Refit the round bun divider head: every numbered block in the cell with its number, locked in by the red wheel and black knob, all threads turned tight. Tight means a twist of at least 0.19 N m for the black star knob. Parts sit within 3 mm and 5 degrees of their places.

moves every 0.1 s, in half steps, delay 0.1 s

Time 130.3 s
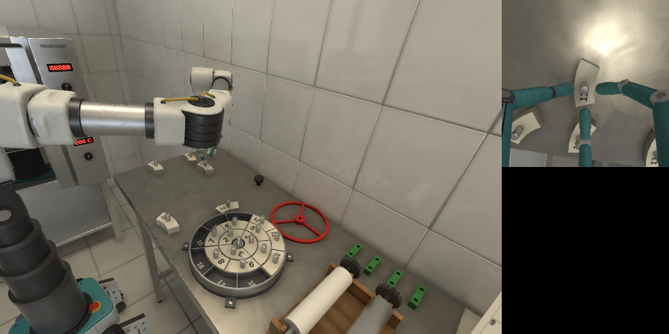C530 R459616466500600500407500463032t500477699i519511699m481511700e471547378

R497508499t500505500i496498500m505497499
R497520499
R497534499t500505500i496498500m505497500
R497540499t500505500i496498500m504498500
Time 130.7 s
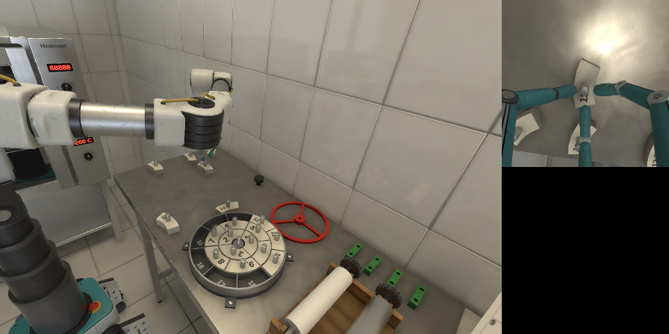C530 R459618466500600500407500463023t500482699i516509699m485508699e471548378

R497536499t500505500i496498500m504498500
R497526499t500505500i496498500m504498500
Rt500499500i496498500m504498500
Rt500498500i496498500m500500501
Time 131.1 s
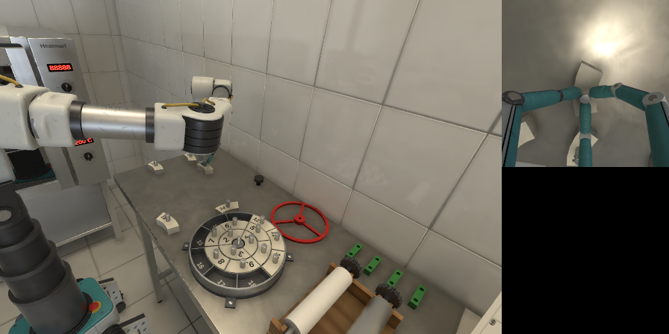C530 R459624466500600500407500463012t500487700i511506699m489506700e471551378

Rt500502499i499499499m502499499
Rt500508498i494496497m507496497
Rt500510497i491495496m510494495
Rt500508498
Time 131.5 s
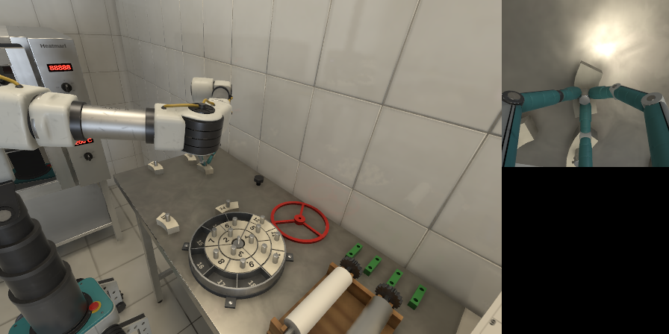C530 R459624466500600500407500463010t500488699i510506699m491506699e471551378

hold
Ri491494497
Rm510494496
Rt500508497i490494496
R496488500m510493496
R496474500t500509497
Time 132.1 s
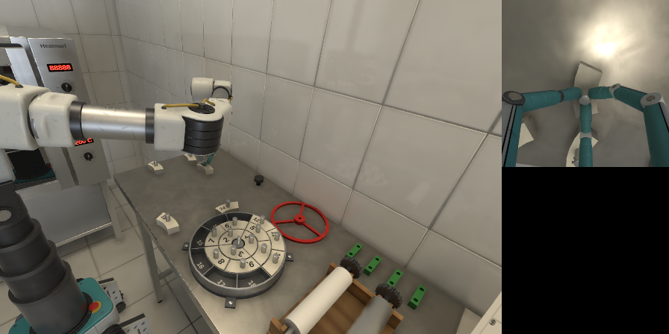C530 R459624466500600500407500463009t500488699i509506699m491506699e471551378

R498444497i489494496m511493496
R501412493500498500500
R510398476500494500500i489493495
R521402451500486500500t500510497i488493495m512492495
